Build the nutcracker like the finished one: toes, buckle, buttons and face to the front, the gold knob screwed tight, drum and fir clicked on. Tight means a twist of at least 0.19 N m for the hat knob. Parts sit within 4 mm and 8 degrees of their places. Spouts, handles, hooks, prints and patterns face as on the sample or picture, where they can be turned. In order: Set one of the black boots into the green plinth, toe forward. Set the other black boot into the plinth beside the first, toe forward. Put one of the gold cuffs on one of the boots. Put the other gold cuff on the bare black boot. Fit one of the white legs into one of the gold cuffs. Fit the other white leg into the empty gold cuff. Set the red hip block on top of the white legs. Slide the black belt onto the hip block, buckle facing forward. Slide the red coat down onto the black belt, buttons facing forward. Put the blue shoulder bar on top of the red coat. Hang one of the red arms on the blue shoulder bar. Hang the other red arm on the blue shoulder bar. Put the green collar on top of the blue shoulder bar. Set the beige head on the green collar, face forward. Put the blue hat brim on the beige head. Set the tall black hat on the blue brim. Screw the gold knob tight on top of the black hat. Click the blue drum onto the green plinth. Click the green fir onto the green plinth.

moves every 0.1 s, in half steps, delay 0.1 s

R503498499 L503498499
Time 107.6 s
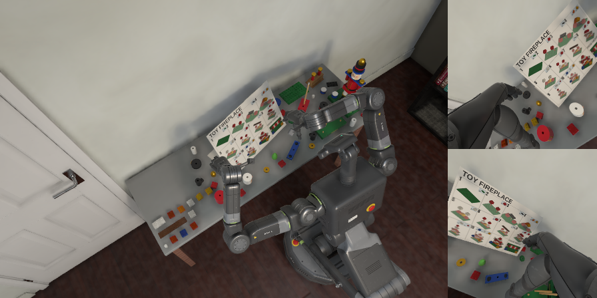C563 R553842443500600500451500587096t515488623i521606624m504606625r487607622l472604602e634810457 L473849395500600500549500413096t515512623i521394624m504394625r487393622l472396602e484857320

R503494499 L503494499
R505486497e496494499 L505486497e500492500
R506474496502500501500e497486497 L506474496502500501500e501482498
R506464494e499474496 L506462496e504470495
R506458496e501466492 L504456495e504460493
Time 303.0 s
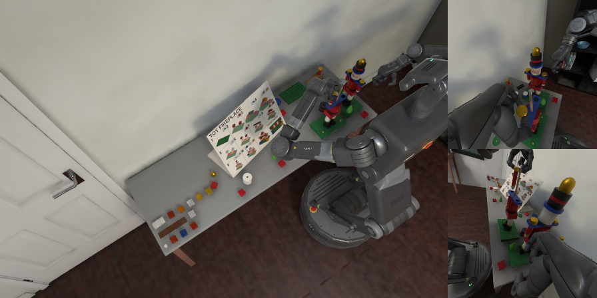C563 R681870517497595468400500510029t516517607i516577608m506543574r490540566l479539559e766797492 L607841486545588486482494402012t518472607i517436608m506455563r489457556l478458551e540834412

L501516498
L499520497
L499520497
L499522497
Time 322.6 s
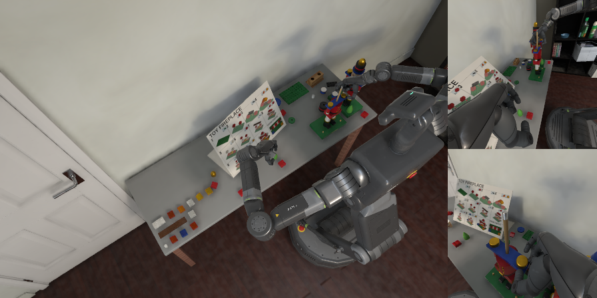C563 R624862498468587462424501565024t517520607i517574608m506544573r490540564l478539558e731810472 L531854413544589486470500405024t516480606i516426608m506456574r490460566l478461560e509811321

Rr500500501
hold
R494484504500502500500
R485454512500506500500
R465434528500514500500t499496500i499505500
R442432546500524500500
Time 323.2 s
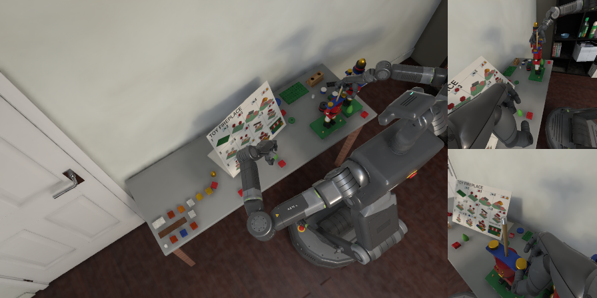C563 R623859499468587463425501566024t517520607i517574608m506544574r490540566l479539559e730810473 L531854413544589486470500405024t516480606i516426608m506456574r490460566l478461560e509811321

R420444558500534500500i499504500
R408456560500540500500
R404468548502544501500t500499500
R405480532503544499500
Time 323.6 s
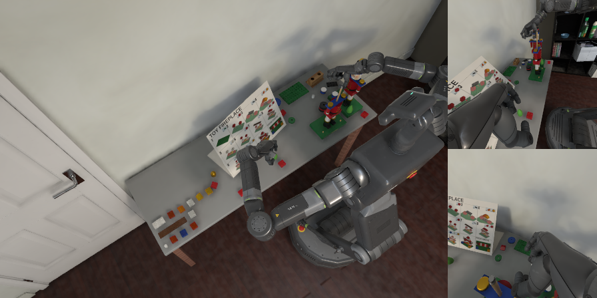C563 R609848509461587469440501580030t516516607i516578608m506544574r490540566l479539559e718814481 L531854413544589486470500405024t516480606i516426608m506456574r490460566l478461560e509811321

R410492510503544499500
R415500489500544500500
R422514468500544500500
R429526453502544501500e404540504
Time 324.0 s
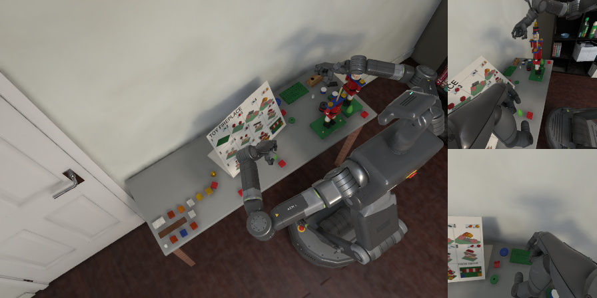C563 R591845513454587483466501594031t516516607i516578608m506544574r490540566l479539559e698821487 L531854413544589486470500405024t516480606i516426608m506456574r490460566l478461560e509811321

R435544443502542501500e403546493
R439562437501542503500e401556482
R447582438501540503500e409564470
R455596445502538501500e418566460
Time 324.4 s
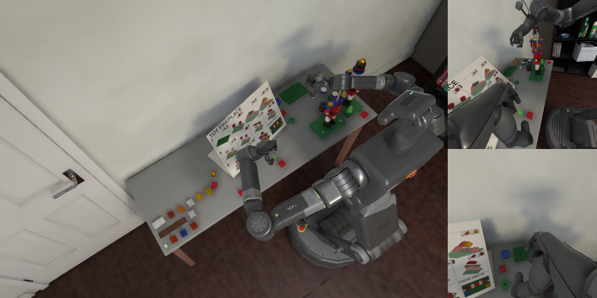C563 R577853503451587497494500600031t516515607i516578608m506544574r490540566l479539559e679830486 L531854413544589486470500405024t516480606i516426608m506456574r490460566l478461560e509810321

R465606459500532500500e435562453
R478616476500528500500e455558451
R491622491500526500500e471552454
R499624502500522500500e482546458
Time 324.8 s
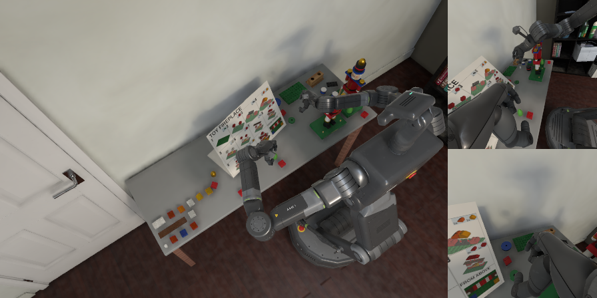C563 R569874495451587508517500599031t516515607i516578608m506544574r490540566l479539559e666842478 L531854413544589486470500405024t516480606i516426608m506456574r490460566l478461560e509811321

R508618513499518502500e489538463
R515614520501516503500e494532466
R518602523502514501500
R516580522500510500500
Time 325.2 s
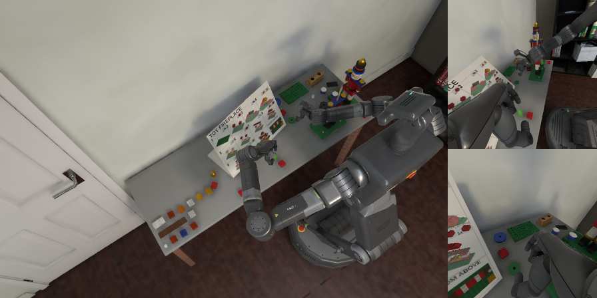C563 R570898497452587515530500595031t516515607i516578608m506544574r490540566l479539559e664850470 L531854413544589487470500405024t516480606i516426608m506456574r490460566l478461560e509811321

R513554517500508500500
R508524509
hold
hold
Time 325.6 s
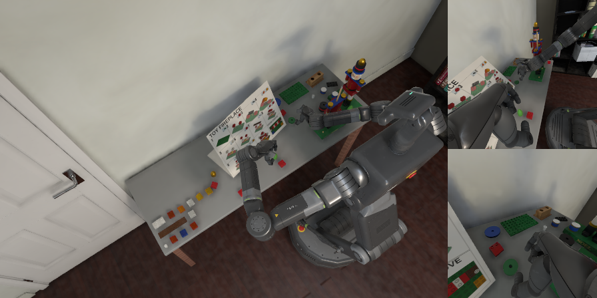C563 R572910500453587518535500594031t516515607i516578608m506544574r490540566l479539559e663854467 L531854413544589486470500405024t516480606i516426608m506456574r490460566l478461560e509811321

hold
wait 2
R504498501
hold
hold
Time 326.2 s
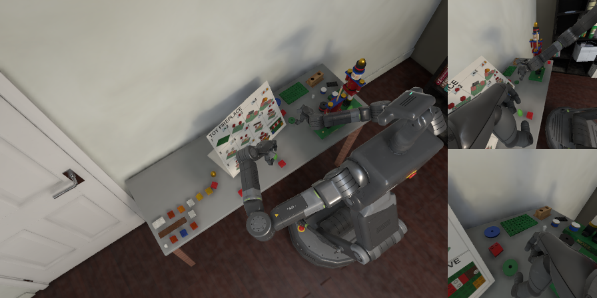C563 R572910500453587518535500594031t516515607i516578608m506544574r490540566l479539559e663854467 L531854413544589486470500405024t516480606i516426608m506456574r490460566l478461560e509811321

hold
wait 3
R485528506
R471556511
R467566510e446504478
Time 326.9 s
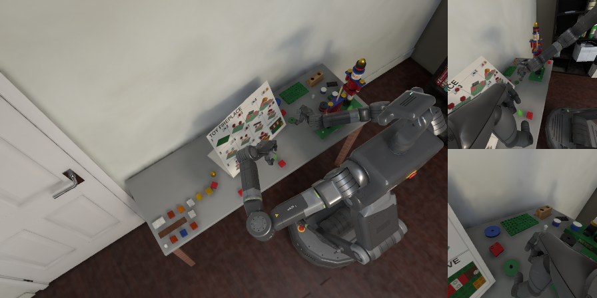C563 R570913501453587518535500594031t516515607i516578608m506544574r490540566l479539559e662854466 L531854413544589486470500405024t516480606i516426608m506456574r490460566l478461560e509811321

R474550508t500502499i500497500
R485532508t501505499i501495500
R492522506
R497512503t501505500i501495500
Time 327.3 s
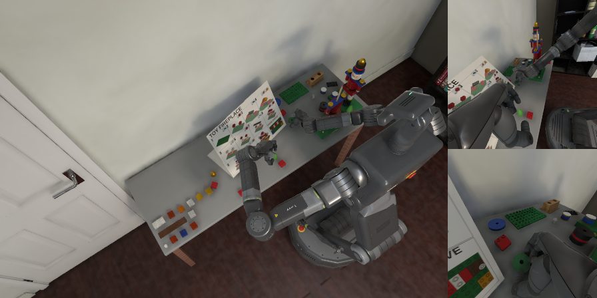C563 R565923503453587518535500594026t516518606i516575608m506544574r490540566l479539559e653854462 L531854413544589486470500405024t516480606i516426608m506456574r490460566l478461560e509811321

R497506501i500495500
Rt500498500i500499500
Rt499501500i500498499m500500499
Rt499504499i501496498m500500497r500500497l500501498
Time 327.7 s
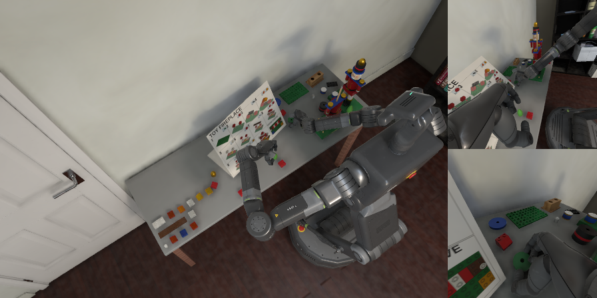C563 R565924503453587518535500594024t517519606i517572608m506544574r490540566l479539559e651854461 L531854413544589487470500405024t516480606i516426608m506456574r490460566l478461560e509811321

Rt500507499i501494498l501500497
Rm500500497r500500497
Rt501507498i501493498m500500497r500500497l501501497
Rm500500497r500500497l500500498
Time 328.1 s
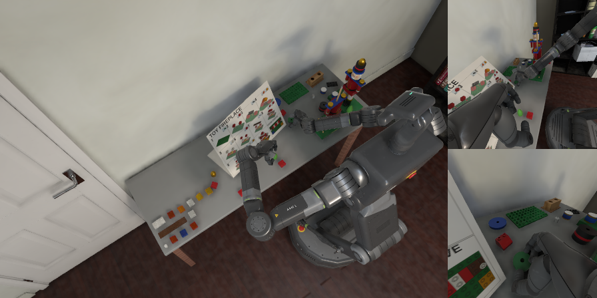C563 R565924503453587518535500594022t517521606i517572607m506544571r490540563l479539556e651855461 L531854413544589486470500405024t516480606i516426608m506456574r490460566l478461560e509811321

R501488492500496500500m500500497l500500498
R498470480499492502500t500507498m500500497r500500497l500500498
R493450458501484504500
R488436435500476506500m500500497r500501497l500501498
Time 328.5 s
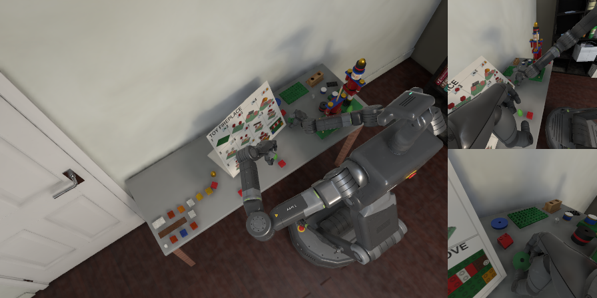C563 R564921501452586516532500595022t517521606i517572607m506544567r490540559l479539554e653855462 L531854413544589486470500405024t516480606i516426608m506456574r490460566l478461560e509811321

R483430418502466507500e540494520
R482428414500462506500m500500497e536488525
R486426422500458506500m500501498r499501499l500501499e535484528
R490424434499458504500e534480532
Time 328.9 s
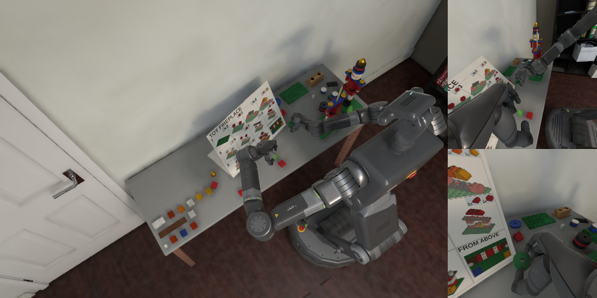C563 R561907485446584505510501599022t517521607i517572607m506544564r490541557l479540552e661854466 L531854413544589487470500405024t516480606i516426608m506456574r490460566l478461560e509811321

R496418448499456504500e532470538
R502414463499456502500m500501499r500501499l500501499e531460546
R508410477500456500500e534448551
R514404490499458497500e534438556
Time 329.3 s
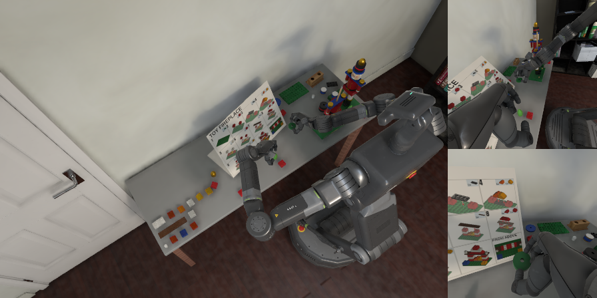C563 R560891474446583489481501598023t517521607i517572607m506545563r490542556l478542551e667849473 L531854413544589487470500405024t516480606i516426608m506456574r490460566l478461560e509811321

R521400501499458497500e538426557
R530396512499458497500e544418557
R538394519501458496500e551410555
R546392526501458496500e558402549
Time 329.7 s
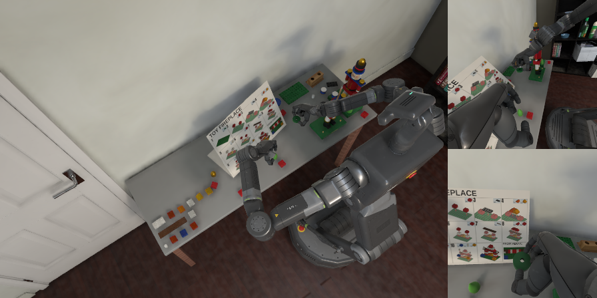C563 R565872474453584475455501589023t517521607i517572607m506546562r490542556l478542551e674835484 L531854413544589486470500405024t516480606i516426608m506456574r490460566l478461560e509810321

R556396529502460494500
R563396533502460494500
R568400535502464494500
R573404539501466496500
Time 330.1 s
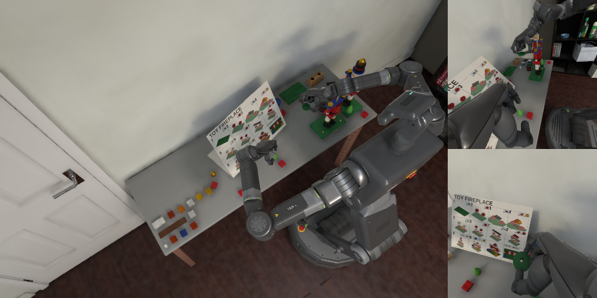C563 R576853479464587465432502574023t517521606i517572607m506546562r490542556l478542551e686817491 L531854413544589486470500405024t516480606i516426608m506456574r490460566l478461560e509811321

R577410540503468497500
R582416544503468497500
R588426546504470495500
R591434549501470496500
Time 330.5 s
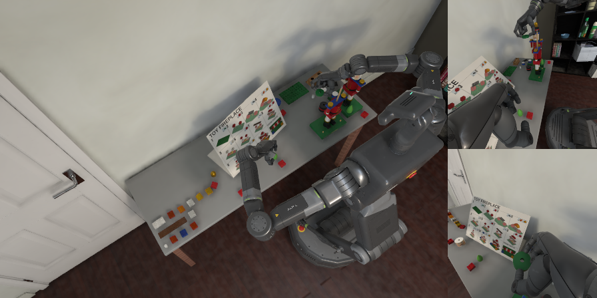C563 R591836488474588461419502558023t517521606i517572607m506546562r490542556l478542551e701803491 L531854413544589487470500405024t516480606i516426608m506456574r490460566l478461560e509811321

R596450549501472498500
R599472545498472499500
R594494535494476500500
R577512523491480501500
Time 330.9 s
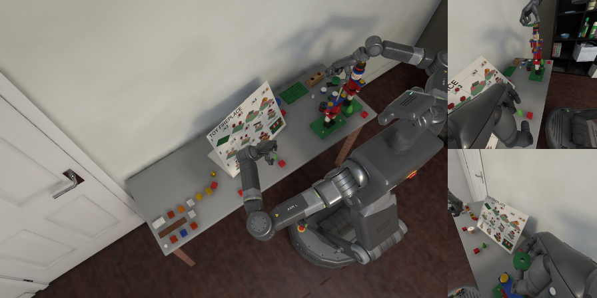C563 R610827497483589457409503542023t517521607i517572607m506546562r490542556l478542551e713799487 L531854413544589487470500405024t516480606i516426608m506456574r490460566l478461560e509811321

R551518513493488502500
R524512504
R506502500499498502500
hold
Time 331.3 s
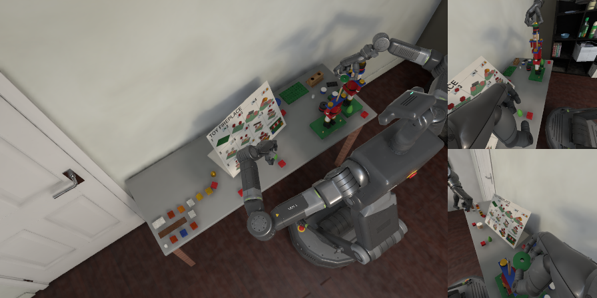C563 R619830499485587453407503536023t517521606i517572607m506546562r490542556l478542551e719800483 L531854413544589486470500405024t516480606i516426608m506456574r490460566l478461560e509811321

hold
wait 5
R501500498
Re500494500
R500500500
